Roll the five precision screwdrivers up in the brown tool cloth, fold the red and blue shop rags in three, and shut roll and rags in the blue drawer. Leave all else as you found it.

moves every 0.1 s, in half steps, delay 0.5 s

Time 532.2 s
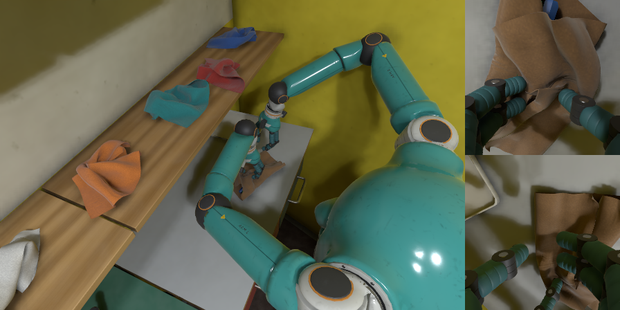C545 R513685447478597506566520428026t500478646i512521647m488521647e595599450 L499700422502599513409497541031t500524646i512477647m488477647e476645344

Lt500495500i500505500m500506500
L502500498t500495500i500505500m500506500
Lt500495500i500505500m500506500
L502500498t500495500i500505500m500506500
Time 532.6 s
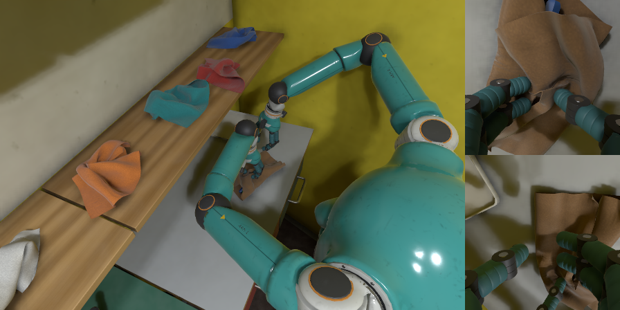C545 R513685447478597506566520428026t500478646i512521647m488521647e595599450 L499700422502599513409497541020t500519646i512482647m488482647e476645344

Lt500495500i500505500m500507499
L502500500t500495500i500505500m500507499
L502500500t500494500i500506500m500506500
Lt500494500i500506500
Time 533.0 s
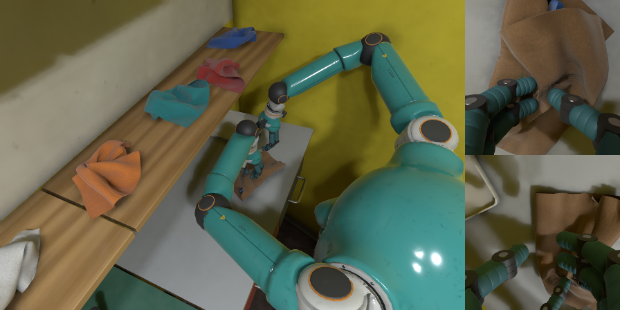C545 R513685447478597506566520428026t500478646i512521647m488521647e595599450 L500700422502599513409497541008t500513646i512487647m488489647e476645343

Lt500493499i500506499m500505499
Lt500494497i500504498m500506497
Lt500490495i500507497m500509496
Lt500489494i500508496m500510495
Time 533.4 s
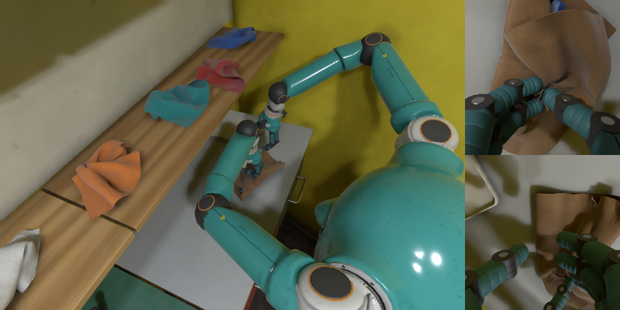C545 R513685447478597506566520428026t500478646i512521647m488521647e595599450 L500700422502599513409497541000t500508646i512492647m488495647e476645343

L498492498501504504500t500489495
L497482493505508509500
L495472491508512511500
L493468491510514514500
L491466491510516516500
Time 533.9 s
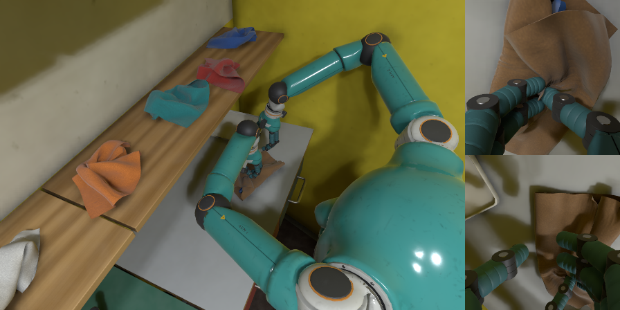C545 R513685447478597506566520428026t500478646i512521647m488521647e595599450 L500700422502599513409497541000t500507647i512495648m488495648e476645343

L492468489510518514500
L494470487510518514500
L494472489510518512500
L495476491509514509500
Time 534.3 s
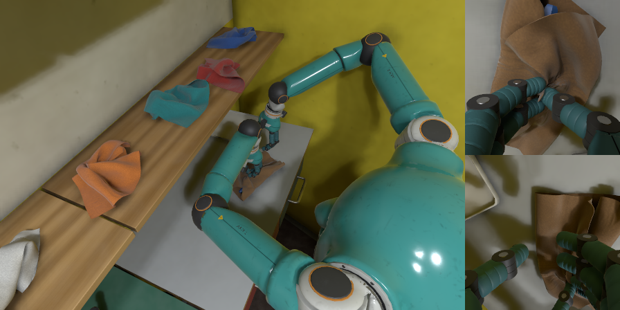C545 R513685447478597506566520428026t500478646i512521647m488521647e595599450 L500697421498599516412491546000t500507647i512495647m488496648e474643342

L495484495507510507500
L498492498
hold
hold
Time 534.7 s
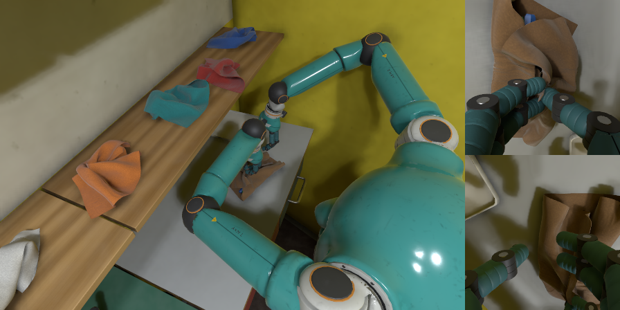C545 R513685447478597506566520428026t500478646i512521647m488521647e595599450 L498690418490596524420478555000t500507647i512495647m488496648e469639339

hold
L496494501503500505500
L491486503507500509500
L485480504512500514500
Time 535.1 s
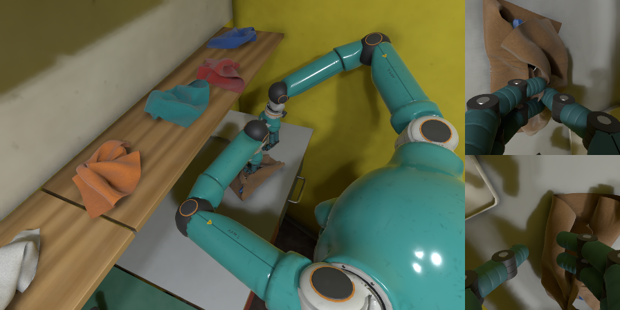C545 R513685447478597506566520428026t500478646i512521647m488521647e595599450 L497686417487594530426471560000t500507647i512495647m488496648e466638336

L481476503514500516500
L477474504516500517500
L477474504514500516500
L472486510510500514500
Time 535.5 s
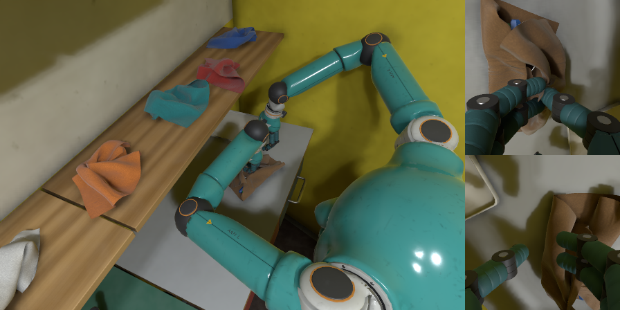C545 R513685447478597506566520428026t500478646i512521647m488521647e595599450 L496685417485594531426468560000t500507647i512495647m488496648e466637336

L463496516504498511500
R500500500 L454508521
L452514523499498504500
L452526523498498502500
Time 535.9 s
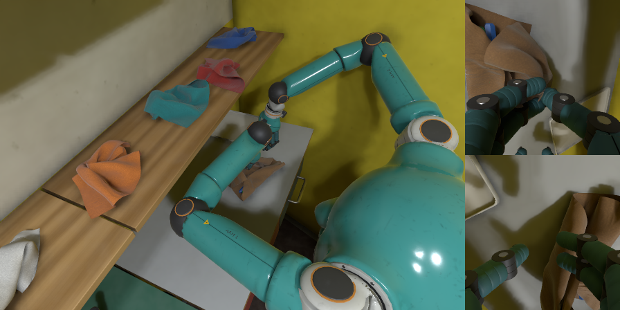C545 R513685447478597506566520428026t500478646i512521647m488521647e595599450 L492680418474588541431454556000t500507647i512495647m488496648e464635334

L458532522496498499500
L462538520494498497500
L467540519494498497500
L475534514496500497500
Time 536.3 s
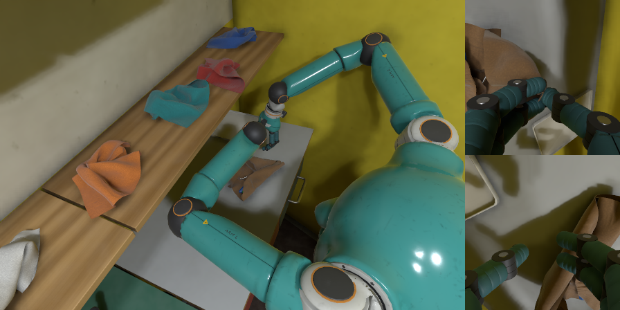C545 R513685447478597506566520428026t500478646i512521647m488521647e595599450 L483680422468585543434448554000t500507647i512495647m488496648e464633333

L484524510498500498500
L491512505
hold
hold
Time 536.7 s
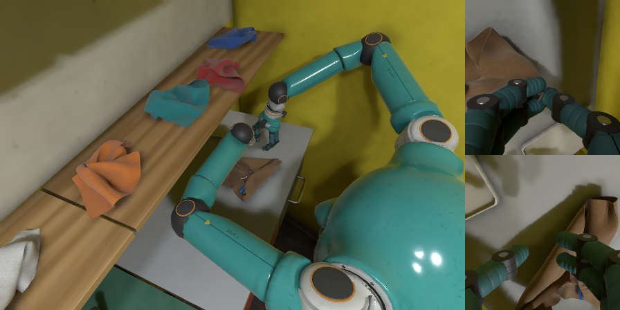C545 R513685447478597506566520428026t500478646i512521647m488521647e595599450 L474687427468586539432450554000t500507647i512495647m488496648e465636334

hold
hold
hold
R495502491t500494500i500506500m500506500
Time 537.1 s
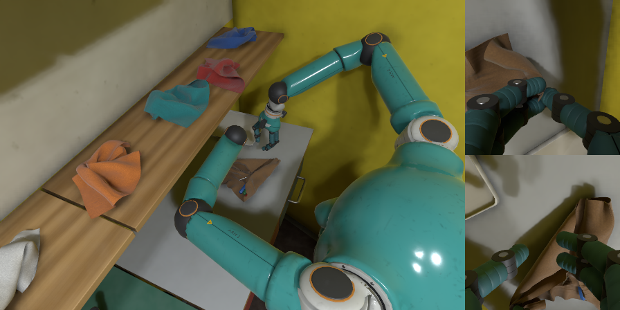C545 R513685447478597506566520428026t500478646i512521647m488521647e595599450 L471692428469587538432452555000t500507647i512495647m488495648e466638335

R489502482500500498500t500493500i500507500m500507500
R482502473498500498500
R479502468496500497500
R477504464496500497500e465498492
R477504464496500497500e465494490
R482502471496500497500
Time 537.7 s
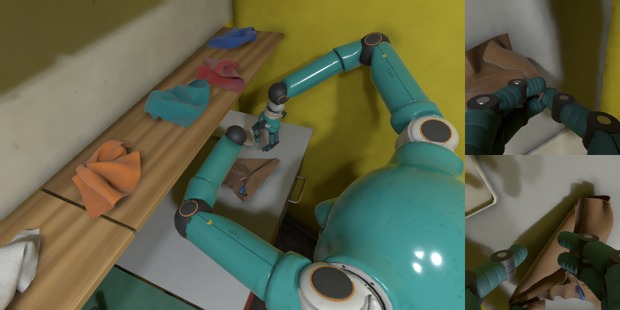C545 R513685446478597506566519428032t500475646i512524647m488524647e595599450 L471691428469587538432452555000t500507647i512495647m488495648e466638335

R489502480498500498500
R493502491
hold
hold
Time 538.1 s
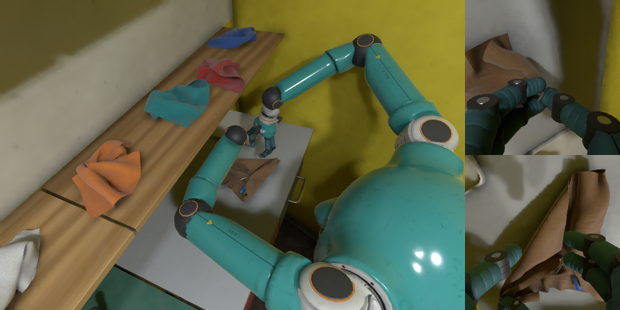C545 R508686439480598504567517427040t500471646i512528647m488528647e589599449 L471691428469587538432452555000t500507647i512495647m488495648e466638335

hold
L495506503496500497500
L489516508493500495500
L484524512489498492500
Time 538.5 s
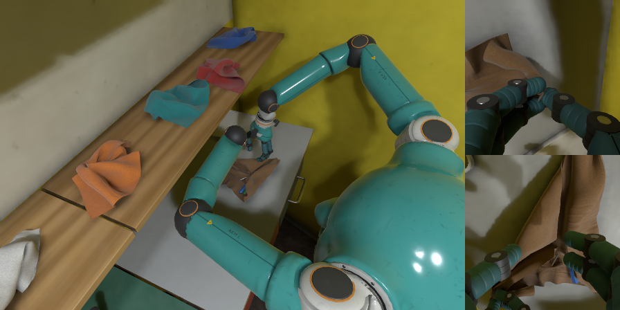C545 R506686435481598503567515427040t500471646i512528647m488528647e584599448 L471692428469587538432452555000t500507647i512495647m488495648e466638335

L480530513489498490500
L482532513493500493500
L482534511
L488528510
L491522507
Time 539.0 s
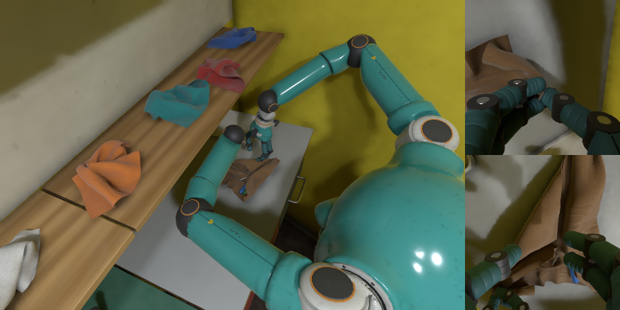C545 R506686436481598503567515427040t500471646i512528647m488528647e584599448 L470693429471589536431455556000t500507647i512495647m488495648e467638336

hold
L498504500
hold
hold
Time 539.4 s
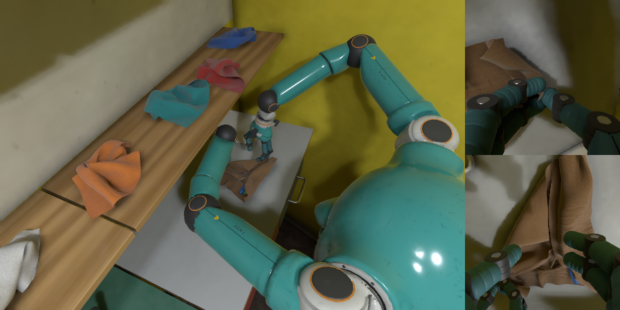C545 R506686436481598503567515427040t500471646i512528647m488528647e584599448 L467700432475592531428461558000t500507647i512495647m488495648e471640340

L495496503m500509496
L493490505t500496497i500501498m500502497
L495478503t500509499i500489500m500490499
L501472496t500518499i500482500m500484499
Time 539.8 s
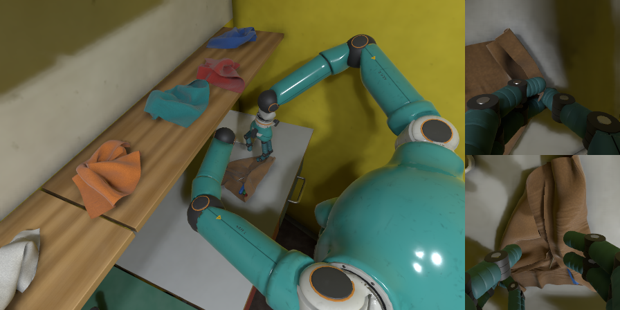C545 R506686436481598503567515427040t500471646i512528647m488528647e584599448 L465703433475592531428461558000t500507647i512495647m488495648e472642341

L504470488t500518500i500482500m500481500
L504476485i500489500m500487500
L503484478498500500500
L505490470498502498500
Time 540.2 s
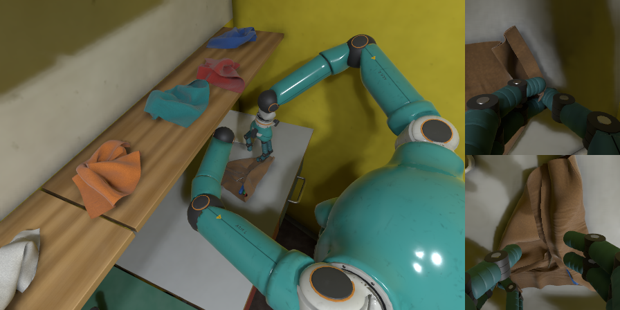C545 R506686436481598503567515427040t500471646i512528647m488528647e584599448 L465702433475592531428461558000t500507647i512495647m488495648e472641341

L505494466
L505496466498502498500
L507496469498502498500
L505494468498502498500
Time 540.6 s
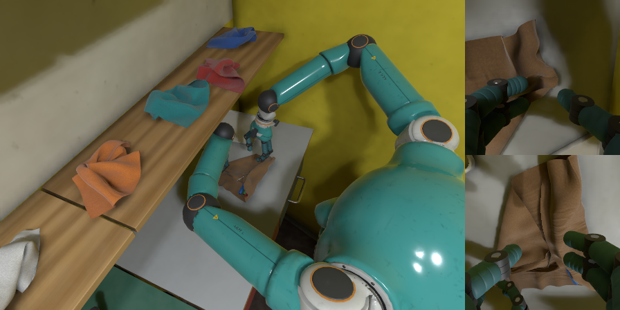C545 R506686436481598503567515427040t500471646i512528647m488528647e584599448 L465696431475592531428461558030t500524646i512477647m488478647e470639339

L505494466498502498500
L505494466500502498500
L505496468500504498500
L505496468498504498500
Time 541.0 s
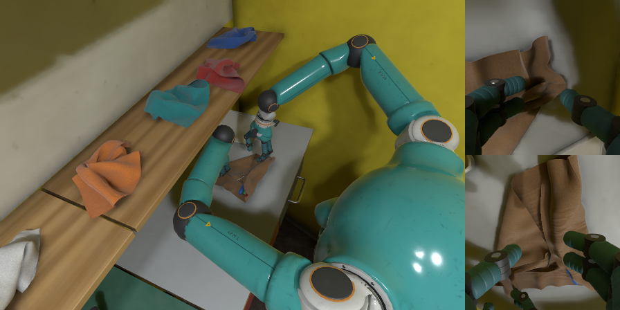C545 R506686436481598503567515427040t500471646i512528647m488528647e584599448 L466694424476592531429462559033t500526646i512476647m488475647e465638334

L505494468498502498500
L505494468498502498500
L504496474
L503498482
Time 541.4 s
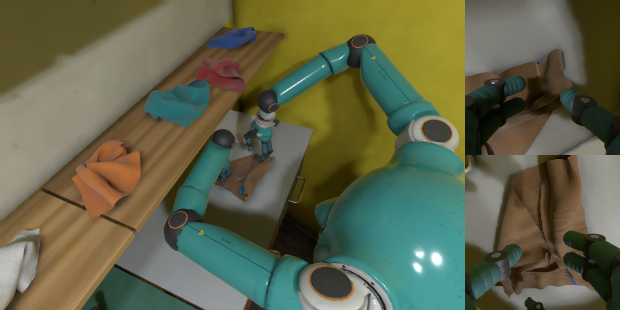C545 R506686436481598503567515427040t500471646i512528647m488528647e584599448 L468693417478593531429463560033t500526646i512476647m488475647e461638328

hold
L500500498500500498500
hold
hold
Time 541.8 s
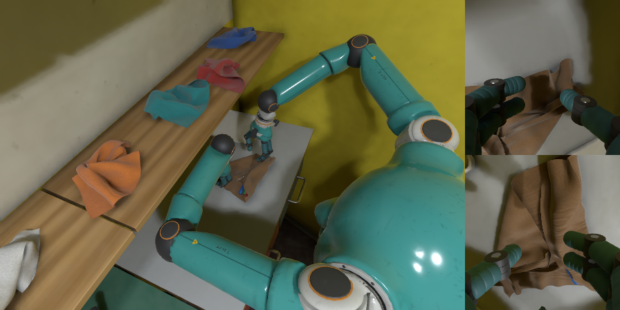C545 R506686436481598503567515427040t500471646i512528647m488528647e584599448 L469692411480593530430465562033t500526646i512476647m488475647e457638322

R498502500498506500500t500506500i500494500m500494500 L498500500
R494504497496514499500 L494500497
R490504496494522499500t500506500i500494500m500494500 L493502495500498500500
R486506496494526499500t500503499i500497499m500497499 L493502495
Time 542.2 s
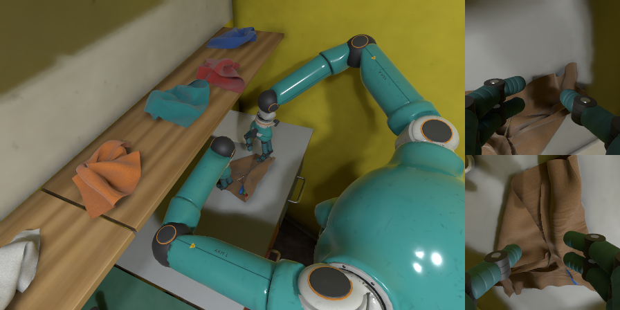C545 R506686436481598503567515427040t500471646i512528647m488528647e584599448 L469692408481593530430465562033t500526646i512476647m488475647e456638320

R487506494494528499500t500506498i500495498m500495498 L493502495500498500500
R487506494492528501500t500501500i500499500m500499500 L493500495500498500500
R486506496492528501500 L491500494500496500500
R485508496492528499500 L491502494
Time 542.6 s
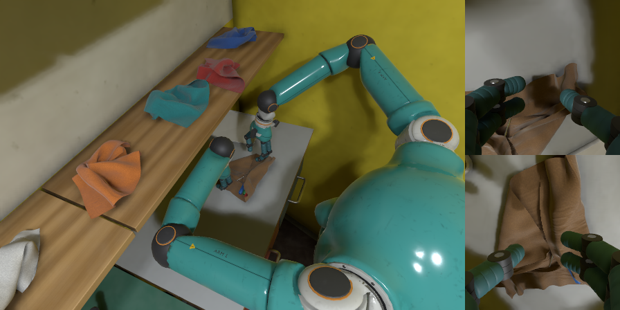C545 R505686435481598503563514424032t500475646i512524647m488524647e584599448 L469692408481593530430466562033t500526646i512476647m488475647e456638319

R485506496494528499500e481498493 L491502494500498500500
R486506496494528499500 L491502494500498500500
R486504496492530501500 L493502495
R487506494492530501500 L493502495500498498500
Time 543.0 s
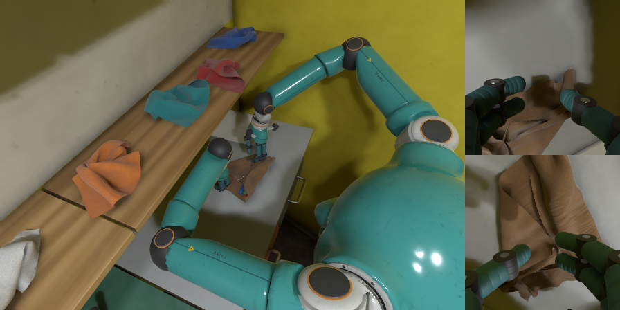C545 R503688434482598501547510412023t500480645i512520646m488520646e581600447 L467692407481593530429466561033t500526646i512476647m488475647e455638318

R487506494492528499500 L493502495
R486506496492528499500 L491502494502498500500
R486506496494528499500 L491502494502496500500
R486508496494528499500 L491502494
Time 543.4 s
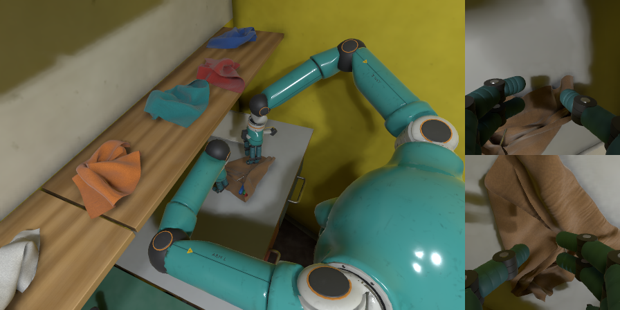C545 R499689433483598500527505404025t500479645i512521647m488521647e577601446 L465692405480593530428466560033t500526646i512476647m488475647e455639317

R483510493492528499500e479502491 L491502494500498500500
R479514491492528497500 L493502495500498500500
R477518490495528495500 L493502495
R476526488493528495500 L493502495500498500500
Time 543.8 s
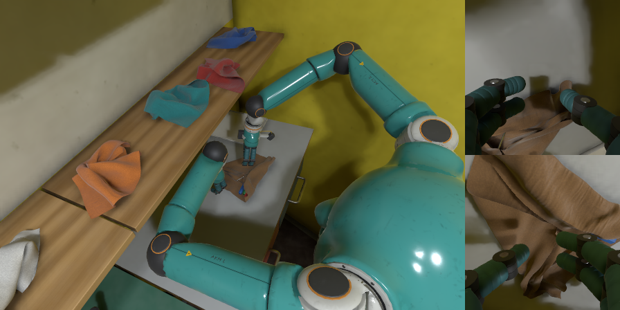C545 R497690432483598498506499400025t500479645i512521647m488521647e574602445 L464693404480593530427466559033t500526646i512476647m488475647e454639315

R476528488493526495500 L491500494500498500500
R478530488495522495500 L491500494500498500500
R483532491498514498500 L493502495500498500500
R490530496
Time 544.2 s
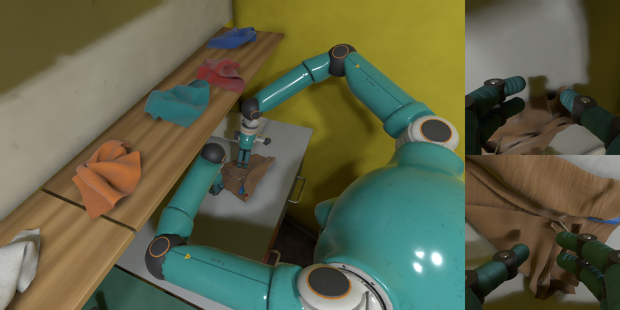C545 R493692431483599497485494401025t500479645i512521647m488521647e570603443 L462693403480593530425465557033t500526646i512476647m488475647e454639314

R498520500500500500500 L498502500
hold
R500500500 L500500500
hold
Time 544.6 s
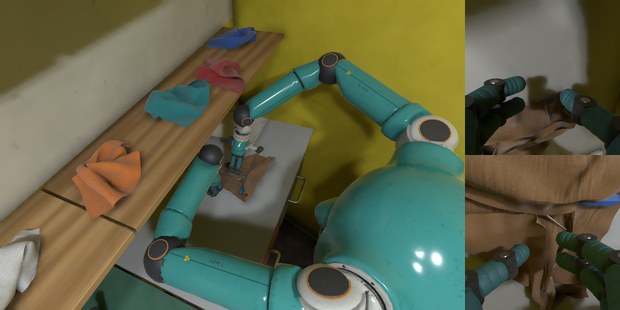C545 R488698428487599495466491406025t500479645i512521647m488521647e563608440 L460693402480593530425466556033t500526646i512476647m488475647e453639312

hold
R499502506
R498504510
R499508508
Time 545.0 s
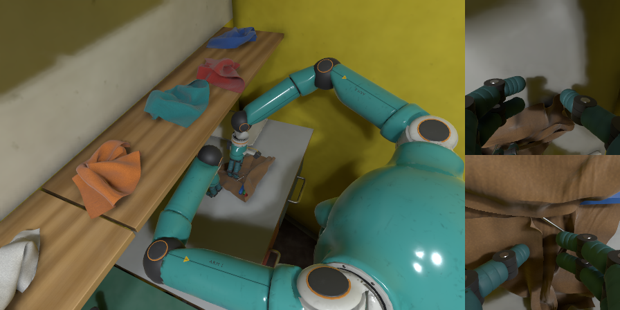C545 R487702428487599495464491407025t500479645i512521647m488521647e561611440 L459694402479593530424465555033t500526646i512476647m488475647e453639312

R497510504
R498508500
hold
hold
hold
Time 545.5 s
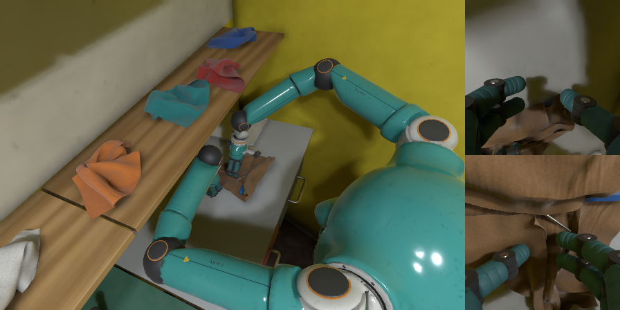C545 R487703429487599495464491407025t500479645i512521647m488521647e561612440 L459694402479593530424465555033t500526646i512476647m488475647e453639312

R502500502t500505500i500495500m500495500
hold
Rt500505500i500495500m500495500
Rt500505500i500495500m500494500
Rt500505500i500495500m500495500
Rt500505500i500495500m500494500
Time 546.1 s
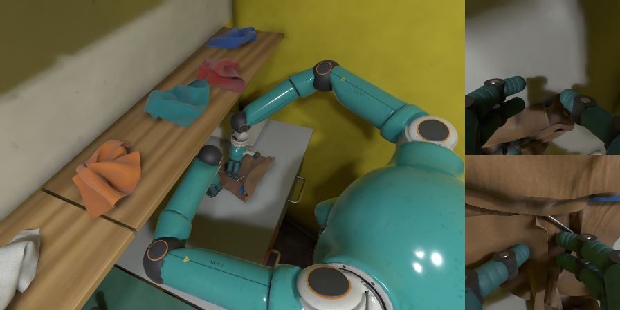C545 R486704429487599495464491407025t500479645i512521647m488521647e561613440 L459694402479593530424465555033t500526646i512476647m488475647e453639312

Rt500505500i500495500m500494500
Rt500505500i500494500m500494500
Rt500505500i500494500m500494500
Rt500505500i500494500m500494500
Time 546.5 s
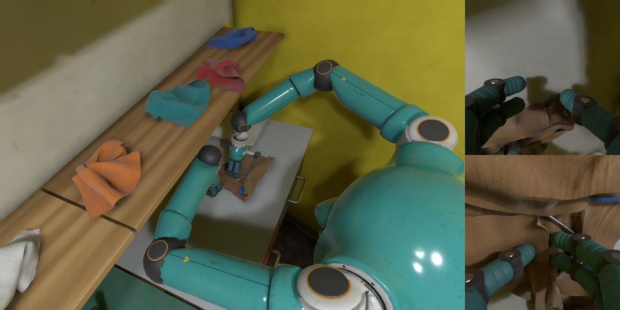C545 R487704429487599495464491407014t500485645i512515647m488515647e561613440 L459694402479593530424465555033t500526646i512476647m488475647e453639312

Rt500506499i500493499m500493499
Rt500507499i500492499
Rt500505498i500495498m500495498
Rt500509496i500492496m500492496
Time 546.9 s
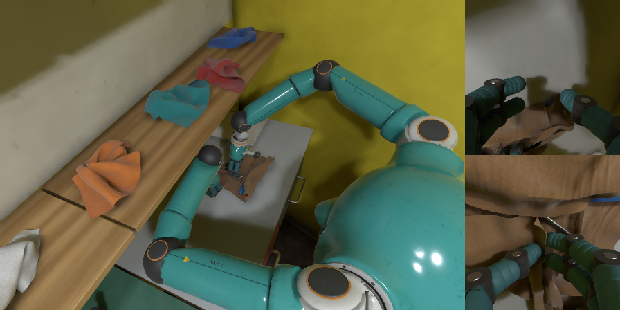C545 R487704429487599495464491407001t500491646i512510647m488508647e561613440 L459694402479593530424465555033t500526646i512476647m488475647e453639312

Rt500510496i500491496m500490496
R500502502t500509496
hold
R502500502
